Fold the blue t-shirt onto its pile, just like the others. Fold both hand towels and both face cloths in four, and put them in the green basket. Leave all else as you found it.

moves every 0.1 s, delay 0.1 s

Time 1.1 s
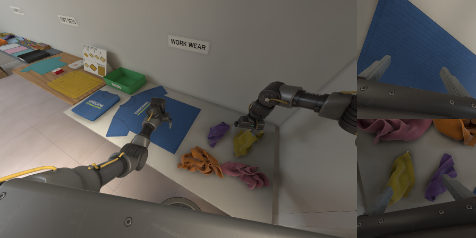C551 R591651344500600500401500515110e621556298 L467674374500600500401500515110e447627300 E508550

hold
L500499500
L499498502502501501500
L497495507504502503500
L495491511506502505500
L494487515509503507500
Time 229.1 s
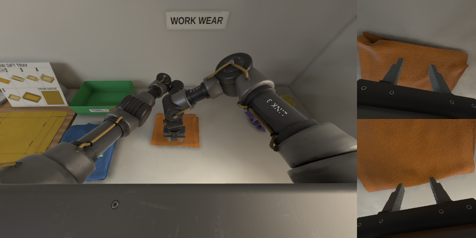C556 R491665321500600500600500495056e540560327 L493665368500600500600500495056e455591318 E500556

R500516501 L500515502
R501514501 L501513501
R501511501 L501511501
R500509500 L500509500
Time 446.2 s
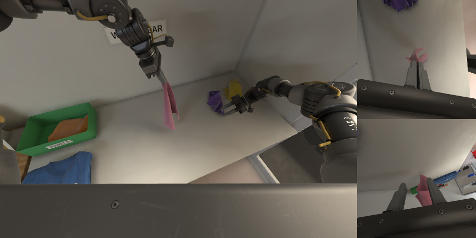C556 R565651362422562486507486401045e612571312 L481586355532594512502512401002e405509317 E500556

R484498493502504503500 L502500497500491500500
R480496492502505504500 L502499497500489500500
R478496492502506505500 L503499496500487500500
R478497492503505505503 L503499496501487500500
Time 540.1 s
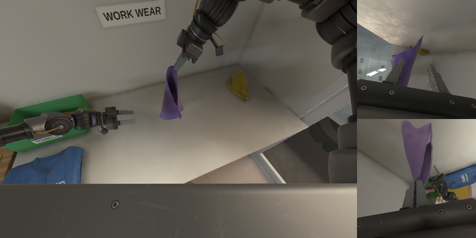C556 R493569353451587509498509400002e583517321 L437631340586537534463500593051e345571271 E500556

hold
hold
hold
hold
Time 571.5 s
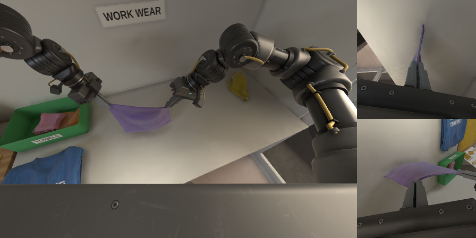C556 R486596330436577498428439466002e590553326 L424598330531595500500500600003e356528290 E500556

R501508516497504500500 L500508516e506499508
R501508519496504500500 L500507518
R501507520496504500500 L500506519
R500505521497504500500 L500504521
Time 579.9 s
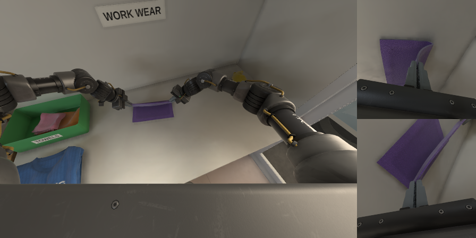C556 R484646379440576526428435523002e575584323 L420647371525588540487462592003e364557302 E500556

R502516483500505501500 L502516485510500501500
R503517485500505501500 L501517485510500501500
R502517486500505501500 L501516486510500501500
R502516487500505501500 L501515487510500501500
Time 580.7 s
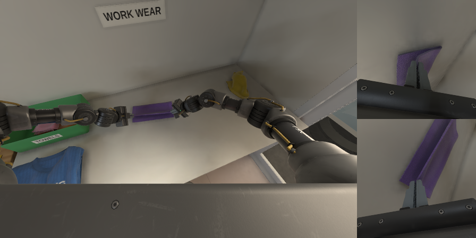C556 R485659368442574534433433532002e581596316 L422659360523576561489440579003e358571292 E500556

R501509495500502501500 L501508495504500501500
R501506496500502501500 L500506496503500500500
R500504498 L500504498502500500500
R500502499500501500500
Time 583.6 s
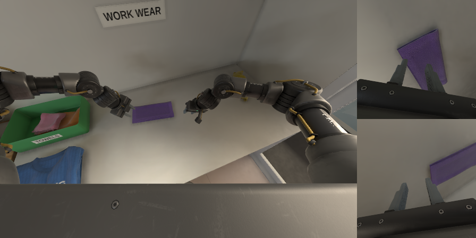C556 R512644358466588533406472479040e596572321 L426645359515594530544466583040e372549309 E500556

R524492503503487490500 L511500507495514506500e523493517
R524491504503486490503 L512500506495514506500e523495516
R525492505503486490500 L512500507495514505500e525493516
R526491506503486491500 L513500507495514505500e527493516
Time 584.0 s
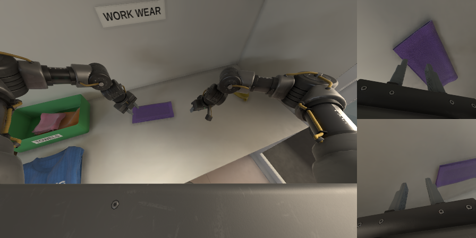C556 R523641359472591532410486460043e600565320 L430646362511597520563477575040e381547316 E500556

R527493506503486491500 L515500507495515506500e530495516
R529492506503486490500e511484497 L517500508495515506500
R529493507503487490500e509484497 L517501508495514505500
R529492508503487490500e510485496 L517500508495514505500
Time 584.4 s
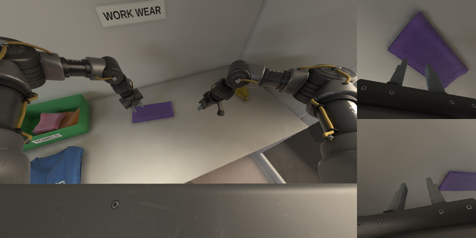C556 R534637362478593531419500442043e605558319 L436645365507599511579488561040e394544323 E500556

R529495508503486491503e513489494 L517502507495514506500
R530494510504486491500 L520501508496514506503
R532495510503487491500 L521502508496514506500
R530495510503488491500 L519502507496514505500
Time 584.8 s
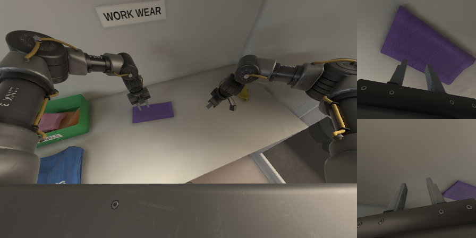C556 R547634366485594532433514427046e610554316 L444646369500600503590498544043e411544328 E500556

R519496507502492494500 L512502505497509503500
R507499502
hold
hold
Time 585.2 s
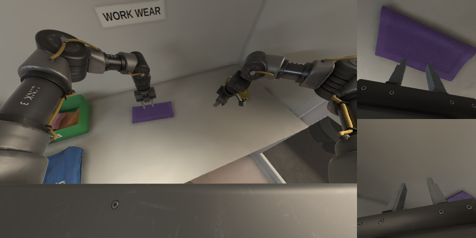C556 R553633368488594532442520421046e612553315 L448647370496600500594503534043e417545329 E500556

hold
hold
hold
hold
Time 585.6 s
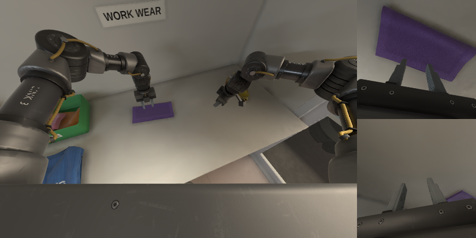C556 R553633368488594532441520421046e612553315 L448647370497600500594503534043e417545329 E500556

B500500495
B500500481
L502499500 B500500462
R504500500 B500500448
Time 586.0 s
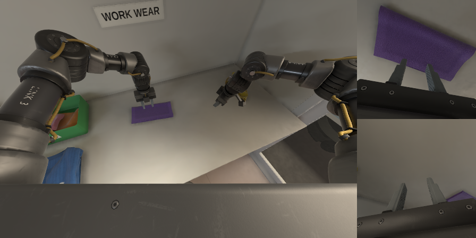C556 R554633368489594532441520421046e615553313 L449647370497600500594503534043e420545330 E500556

L504499500 B500500443
R502500499 B500500447
B500500462
B500500482
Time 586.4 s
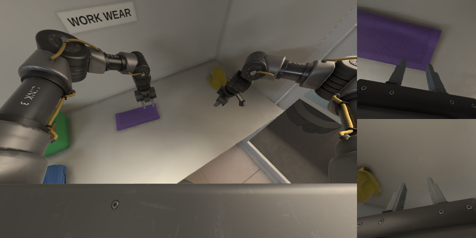C556 R553634368488594532441519421046e612553314 L448646371496600500594503534043e418545330 E500556

R496499500
R496499501 L497501500
L498500499
R501500500
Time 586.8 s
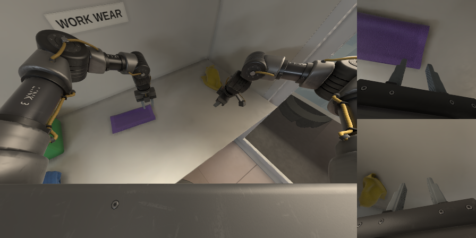C556 R553633368488594532441520421046e612553315 L449647370497600500594503534043e418545329 E500556

L501499500
hold
hold
L500508502500499501500
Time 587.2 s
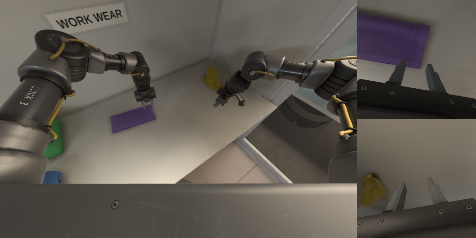C556 R553633368488594532441520421046e612553315 L448647370497600500594503534043e417545329 E500556

L500516504499499502500
L501524506498498503500e519526502
L501527507498498504500e523533502
L500528505498497505500e527533501
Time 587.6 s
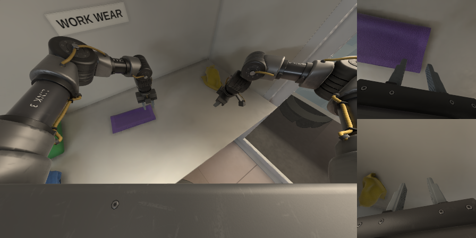C556 R553634368488594532441520422046e612553315 L448654373493600498593507536043e425555330 E500556

L500523504498498504500
L500518502499499503500
L500514500
L500511500e504513498
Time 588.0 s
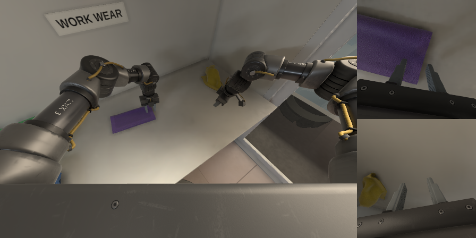C556 R553633368488594532441520421046e612553315 L449663374488599495592513538043e433563329 E500556

L500509500e502513498
L500506500
L500503500
hold
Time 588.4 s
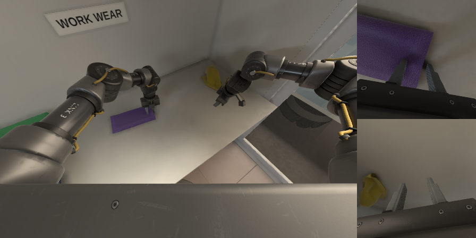C556 R553633368488594532441520422046e612553315 L449666374488599496592513538043e434567329 E500556

hold
hold
L498503499499500500492
L497502498499500501487
L496502498499500503500
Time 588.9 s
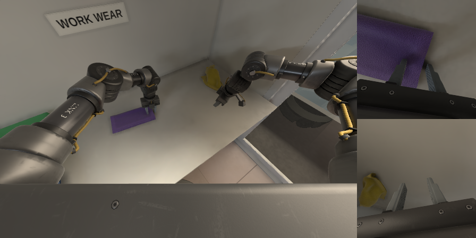C556 R553633368488594532441520422046e612553315 L448666374488599495592513538043e434567329 E500556

L496502498499500503486
L497502499498500503500
L496503498498500504492
L496503498498500505500
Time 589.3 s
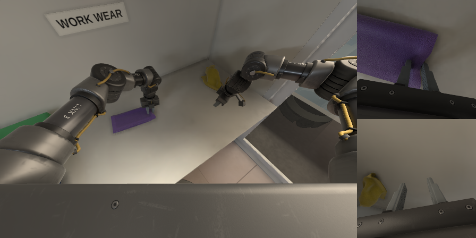C556 R553633368488594532441520422046e612553315 L447666373484598493591518538018e438568328 E500556

L496503498497500506494
L495503498497500507500
L497503498498500506493
L498502499498500504493
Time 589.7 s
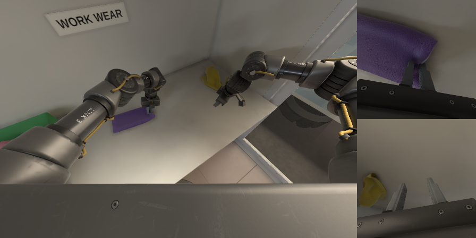C556 R553633368488594532441520422046e612553315 L445666373475596490589527537008e448572326 E500556

L499502499499500501500
hold
hold
hold
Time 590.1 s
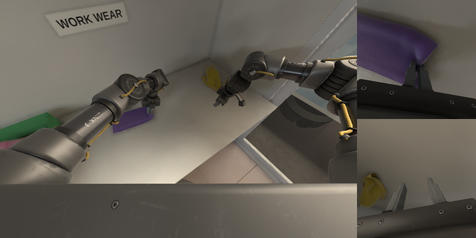C556 R553633368488594532441520421046e612553315 L445666372473596489588529537006e451574325 E500556

hold
hold
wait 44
L496501497500500497500
L497495498502500494500
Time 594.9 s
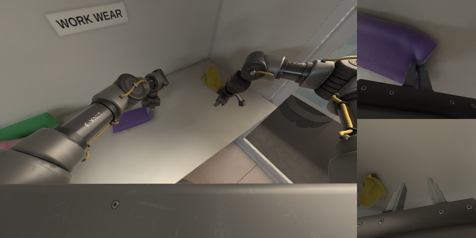C556 R553633368488594532441520421046e612553315 L445665372474596489589528537006e448572326 E500556

L497490500503500492500
L498486501504500492490
L497485499503500492500
L497484498503500492500
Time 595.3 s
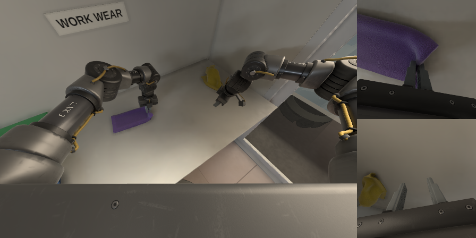C556 R553633368488594532441520421046e612553315 L444661372484599494591517538005e429563329 E500556

L495484497503500493500
L494486497503500493500
L495491498
hold
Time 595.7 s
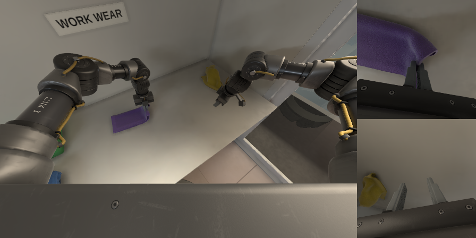C556 R553633368488594532441520421046e612553315 L442655371493600497592508538005e415558328 E500556

L501499500500500499500
hold
L500500500
hold
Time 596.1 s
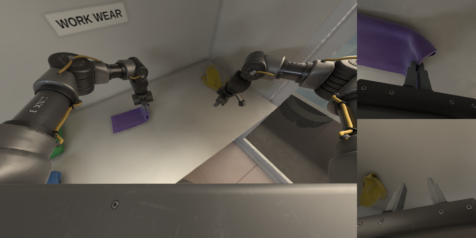C556 R553633368488594532441520421046e612553315 L442655371493600497592507538005e415558328 E500556

hold
L498497499501500499500
L496492498501500498500
L492488498501500496500
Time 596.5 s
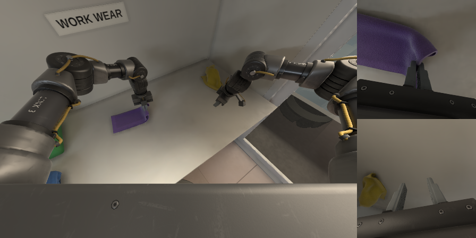C556 R553633368488594532441520421046e612553315 L441654370494600498592506538005e412557328 E500556

L489486496501500495500
L488486495502500495500
L488486495502500495500
L488487495502500495500
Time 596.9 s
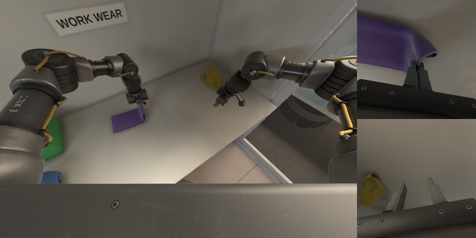C556 R553633368488594532441520421046e612553315 L436648369501600500592499538005e401553325 E500556

L487488495502500495500
L485489493502500495500
L483489493502500495500
L482490493502500495500
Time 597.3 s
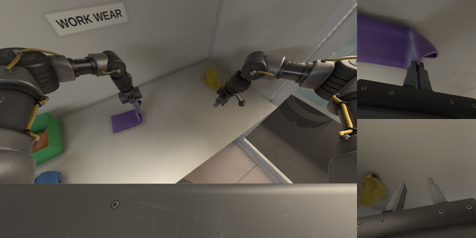C556 R553633368488594532441520421046e612553315 L430643366507600503592492538005e389551320 E500556

Re500500501 L483491493502500495500e475493486
L486493493501500496500
L490496495501500497500
L495498497
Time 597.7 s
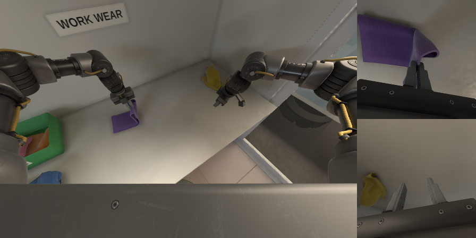C556 R553634368488594532441520422046e612553315 L424641364513599505591486538005e380549316 E500556

hold
hold
hold
L500500500
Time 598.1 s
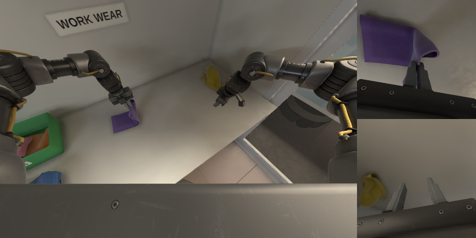C556 R553634368488594532441520421046e612553315 L424640363513599505591486538005e379549315 E500556

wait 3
L496500498501500498500
L491500496502500496500
L485501494502500494500
L482501492503500492500
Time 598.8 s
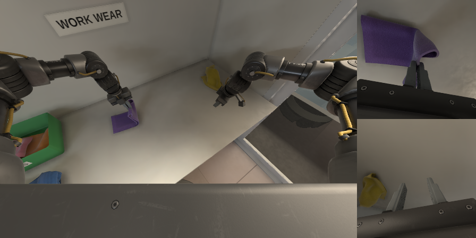C556 R553634368488594532441520421046e612553315 L421640362516598507591483538005e374550311 E500556

L480502491503500492500
L481503492504500492500
L483503493504500492500
L484504493503500492500
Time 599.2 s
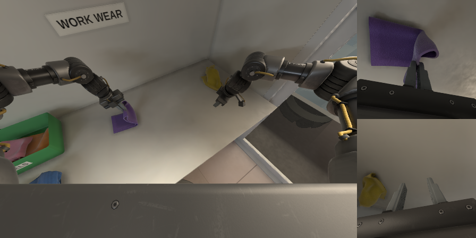C556 R553634368488594532441520421046e612553315 L413642359526596511588471537005e363552302 E500556

L484505493503500492500
L483507493503500492500
L484509493503500491500
L484510493504500491500
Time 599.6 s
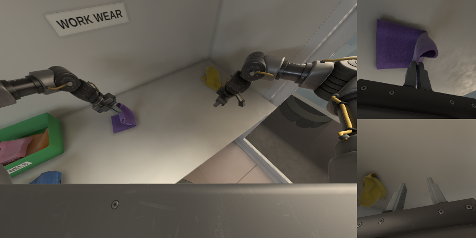C556 R553634368488594532441520421046e612553315 L406644356537592515585460535005e356556293 E500556

L485511493504500492500
L486512494504500492500
L488512496503500492500
L490512496503500492500
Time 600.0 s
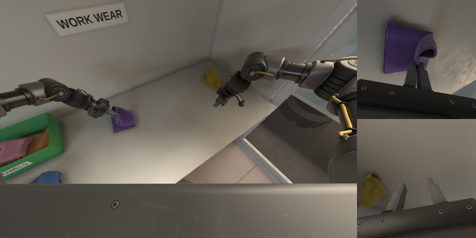C556 R553634368488594532441520421046e612553315 L400649354547586520580449533005e351560286 E500556

L492511496503500493500
L493510496503499494500
L494509497503499495500
L495508498502500495500
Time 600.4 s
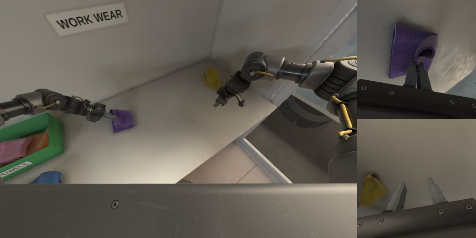C556 R553634368488594532441520421046e612553315 L397654352555581523574441531005e349564282 E500556

L495508498502500495500
L496508498502500495500
L496509498503500495500
L497508499503500495500
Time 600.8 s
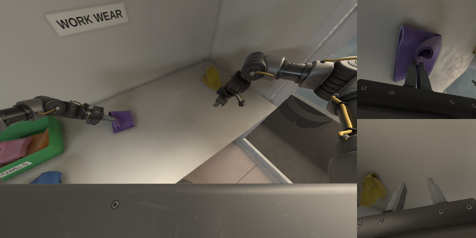C556 R553634368488594532441520421046e612553315 L395657351560576525570435529005e349567280 E500556

L498506499502500495500
L499504499
L500502500501500498500
hold
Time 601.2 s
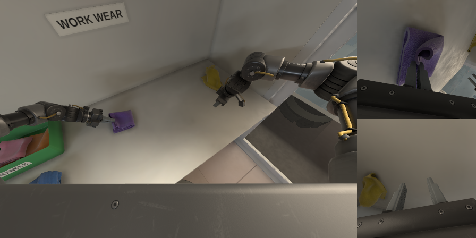C556 R553634368488594532441520421046e612553315 L394660351564572527567431528005e349570280 E500556

hold
L500499500500500500500
hold
L500500499
